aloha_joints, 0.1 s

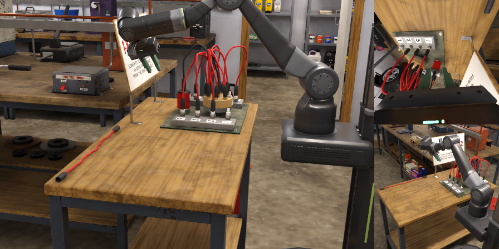R joints -10 55 46 -25 100 -81, 674 -45 241, -27 -48 -84, 96 -5 -29, 28. Torso joints 498. Base. Camera 190 1677 576, 19 -93 -30, -98 -20 2
[-0.177, 0.966, 0.812, -0.441, 1.745, -1.411, 0.26, 0.498, 0.000, 0.000, 0.000]

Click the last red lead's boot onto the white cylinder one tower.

[-0.238, 1.091, 0.703, -0.523, 1.724, -1.347, 0.26, 0.498, 0.000, 0.000, 0.000]
